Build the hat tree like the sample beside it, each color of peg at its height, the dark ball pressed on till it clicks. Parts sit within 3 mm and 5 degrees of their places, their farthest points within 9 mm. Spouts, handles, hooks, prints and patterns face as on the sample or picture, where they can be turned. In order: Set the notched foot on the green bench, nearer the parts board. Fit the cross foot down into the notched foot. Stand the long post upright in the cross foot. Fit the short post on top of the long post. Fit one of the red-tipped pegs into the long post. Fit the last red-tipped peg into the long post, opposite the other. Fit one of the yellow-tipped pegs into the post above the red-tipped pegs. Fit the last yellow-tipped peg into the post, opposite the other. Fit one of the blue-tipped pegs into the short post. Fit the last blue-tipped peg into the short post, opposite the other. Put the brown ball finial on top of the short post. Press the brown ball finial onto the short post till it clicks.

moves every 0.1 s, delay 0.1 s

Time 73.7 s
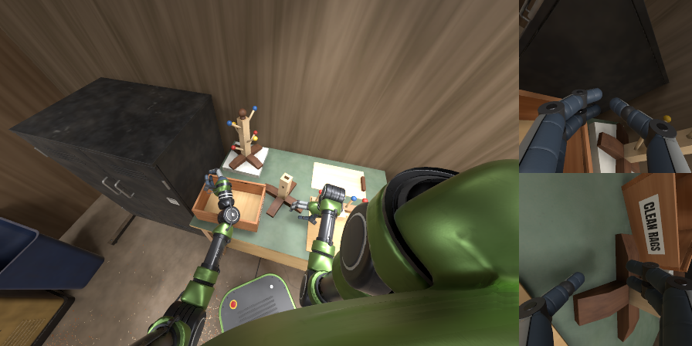C553 R549708339435574514433434534053t500464646i512534646m488535646e547662256 L443670370438523575541428556010t500514645i512487647m488487647e450662235

R507498495499480486500
R507498496499481486500
R505498497499486490500
hold
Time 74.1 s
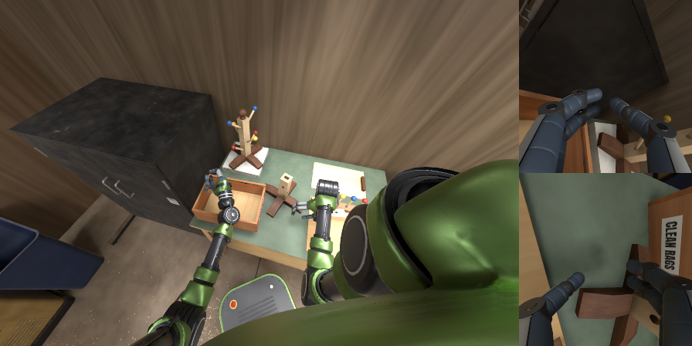C553 R552708338446584500417446518053t500464646i512534646m488535646e548662257 L443671370438523575541428556010t500514645i512487647m488487647e450662235

R501499498
hold
hold
R502499498499494496500
R505498498498487491500
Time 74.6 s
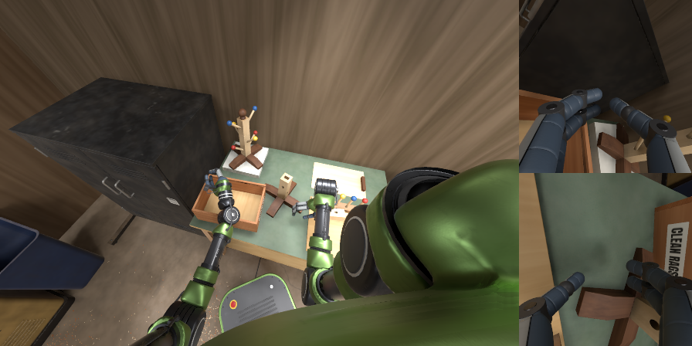C553 R553708338448585497416448515053t500464646i512534646m488535646e548662258 L443670370438523575541428556010t500514645i512487647m488487647e450662235

R507497498497482487500
R508497498497480486500
R508497498496480486500
R508497498496480486500
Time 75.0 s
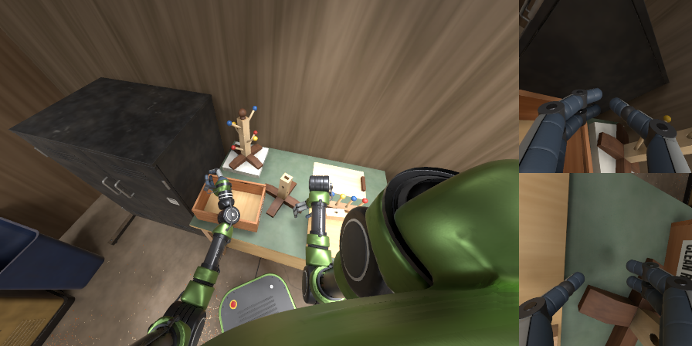C553 R555708337461591486408461499053t500464646i512534646m488535646e549663260 L443671370438523575541428556010t500514645i512487647m488487647e450662235

R507496499496480486500
R507495500496480486500
R507495500496480485500
R508495500496480485500
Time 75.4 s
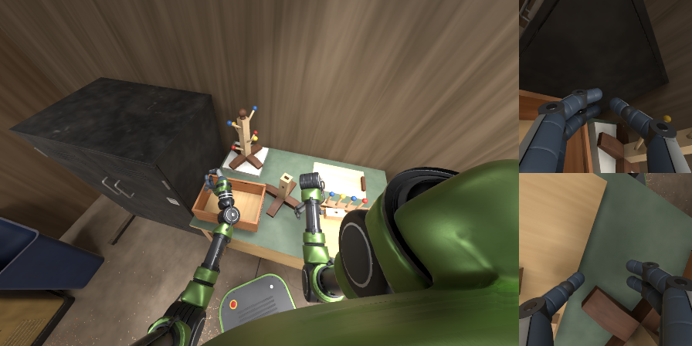C553 R559706337485595473406478475053t500464646i512534646m488535646e549663262 L443670370438523575541428556010t500514645i512487647m488487647e450662235

R508495499496481485500
R508495499495481486500
R507495499495481486500
R507495500495480486500
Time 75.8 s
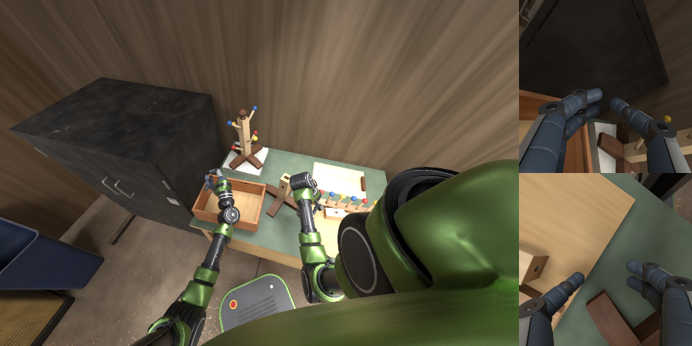C553 R562705337508594467411492455053t500464646i512534646m488535646e549663262 L443670370438523575541428556010t500514645i512487647m488487647e450662235

R507495500495480485500
R508495500495481485500
R508495500495481485500
R508495500495481485500
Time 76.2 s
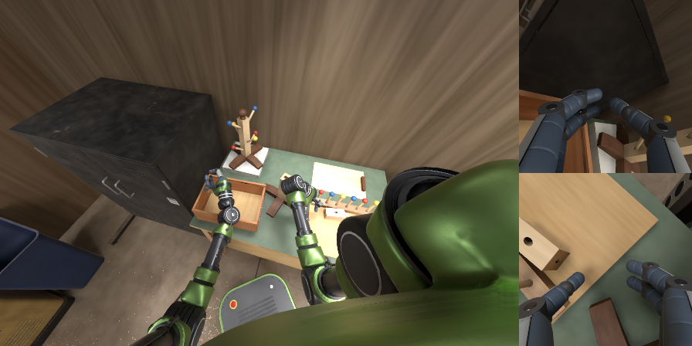C553 R565703337529589466422502438053t500464646i512534646m488535646e550663260 L443671370438523575541428556010t500514645i512487647m488487647e450662235

R508495500495481485500
R508495500495481485500
R509495501495481485500
R509495501495481485500
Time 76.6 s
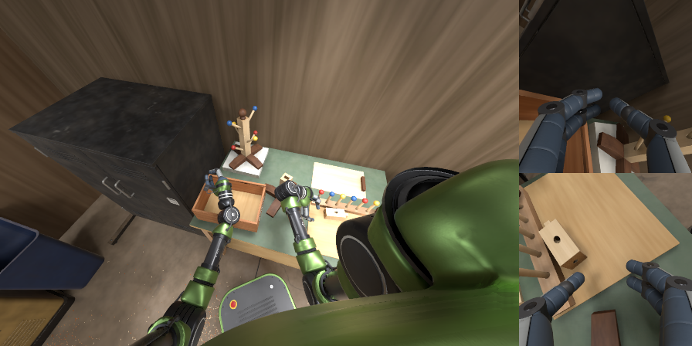C553 R568702338552580470439510421053t500464646i512534646m488535646e551662257 L443670370438523575541428556010t500514645i512487647m488487647e450662235

R509496501495481485500
R509496502494481485500
R509497502494481485500
R510497503494482485500
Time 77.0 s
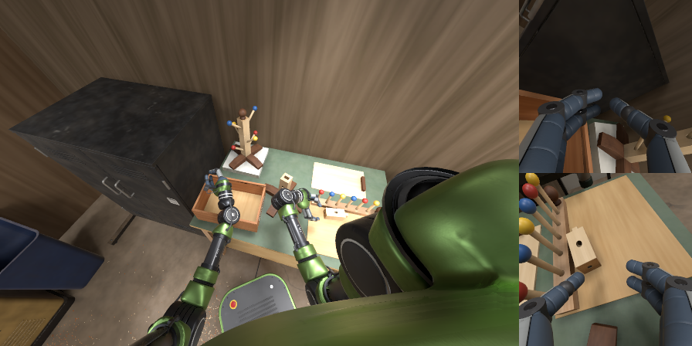C553 R573700339573565481464513408053t500464646i512534646m488535646e553662252 L443670370438523575541428556010t500514645i512487647m488487647e450662235

R510497502494482485500
R510498503494482484500
R511500503494482484500
R511502503494483485500
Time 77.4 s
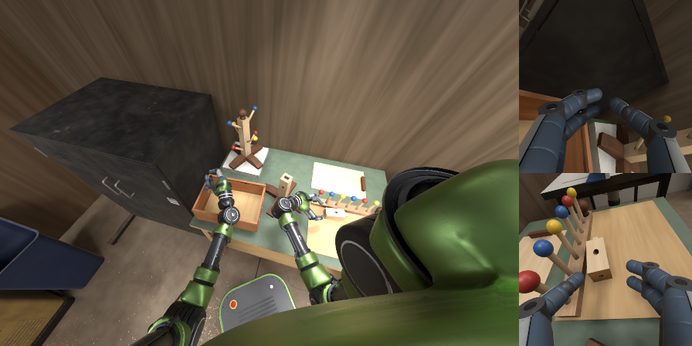C553 R576699341587549494486511402053t500464646i512534646m488535646e555661247 L443670370438523575541428556010t500514645i512487647m488487647e450662235

R512506502494486488500
R512509502495489491500
R511510501497493494500
R508509500
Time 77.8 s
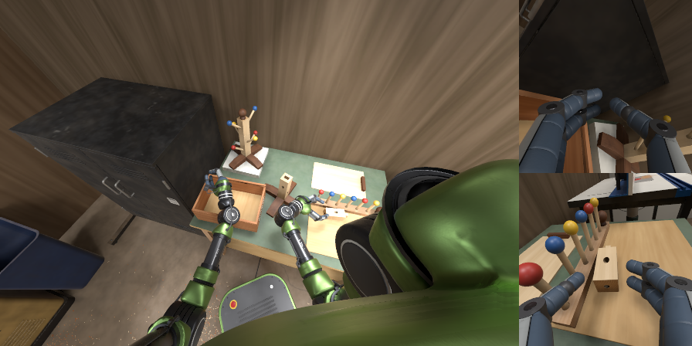C553 R579697343592538503500505400053t500464646i512534646m488535646e553656244 L442666373439523576542428556010t500514645i512487647m488487647e447657238

hold
R502502499
hold
R500500499
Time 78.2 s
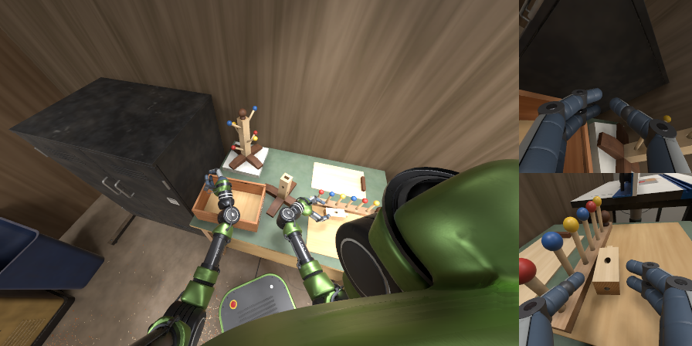C553 R582703342593537504503505400053t500464646i512534646m488535646e556660243 L443670370438523575541428556010t500514645i512487647m488487647e450662235

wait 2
R502503500
R505507500
R510514501
R513520501501499500500
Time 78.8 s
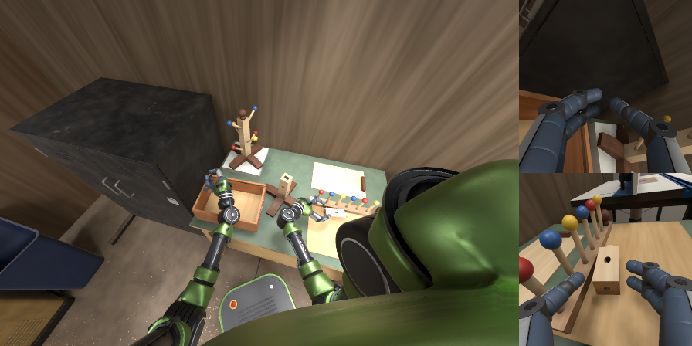C553 R581700343593537503502505400053t500464646i512534646m488535646e552656244 L442666373439523576542428556010t500514645i512487647m488487647e447657238

R516524501
R516524500
R514520500
R510515500
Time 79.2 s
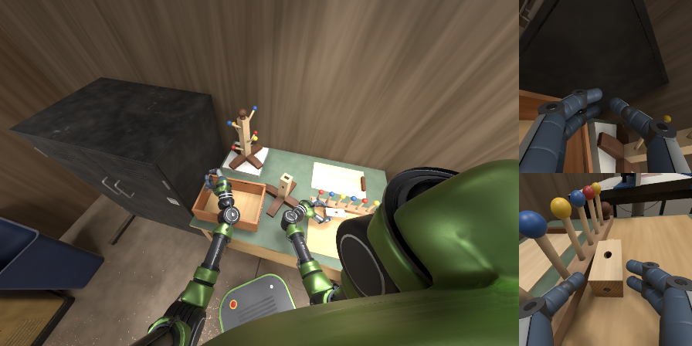C553 R587708344593537504502506400053t500464646i512534646m488535646e550656245 L442666373439523576542428556010t500514645i512487647m488487647e447657238

R506508500
R502503499500500500500
hold
R501501499
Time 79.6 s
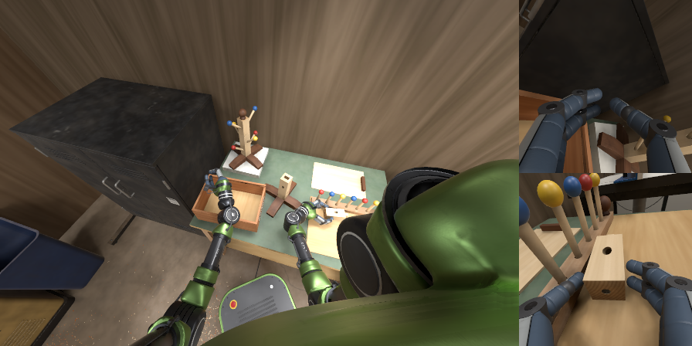C553 R589711344593537505502506400052t500466645i512534646m488535646e550657246 L442666373439523576542428556010t500514645i512487647m488487647e447657238

hold
Rt500498500
Rt500505500i500495500m500495500
hold
Ri500495500m500495500
Rt500505500i500495500m500495500
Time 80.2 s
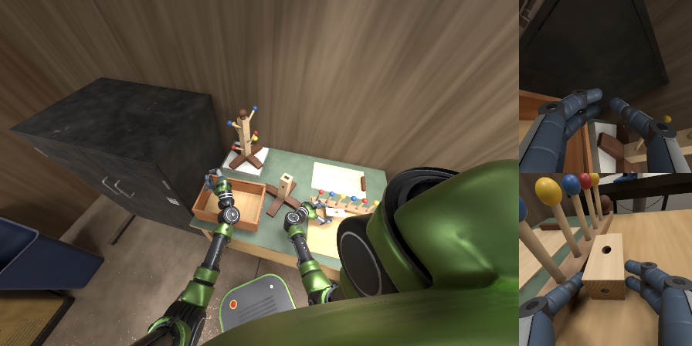C553 R589711344593537504502506400046t500469645i512531646m488532647e550657246 L442666373439523576542428556010t500514645i512487647m488487647e447657238

Rt500506498i500496499m500496499
Rt500519494i500486497m500486497
Rt500531487i500476492m500476492
Rt500533486i500473491m500473491
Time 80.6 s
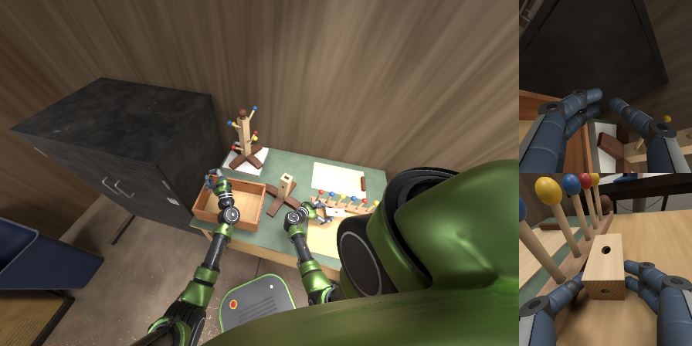C553 R590716343593537505503506400040t500473644i512530646m488530647e552661245 L443670370438523575541428556010t500514645i512487647m488487647e450662235

Rt500532486i500471490m500471490
hold
hold
R498496499
R496493499
